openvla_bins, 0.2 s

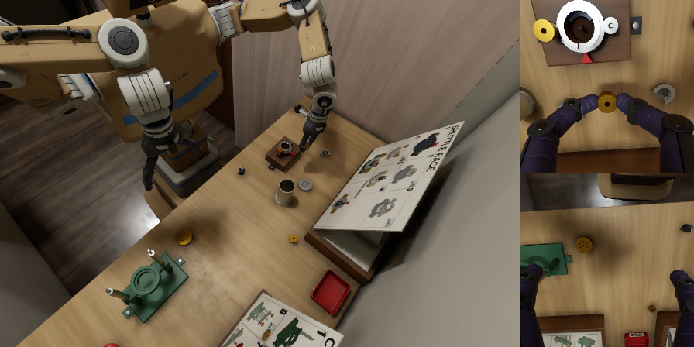R -209 -13 640, -6 53 85, 72 -56 40, 126, tips 0 -74 146, 0 74 147. L 167 -99 926, -6 52 85, 67 -60 42, 14, tips 0 16 145, 0 -15 146. Base. Camera 832, 6 -53 -85

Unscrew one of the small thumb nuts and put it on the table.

128 128 128 128 128 128 255 128 128 128 128 128 128 138 146 132 123 165 189 0 128 128 128 128 128 128 128 128 128
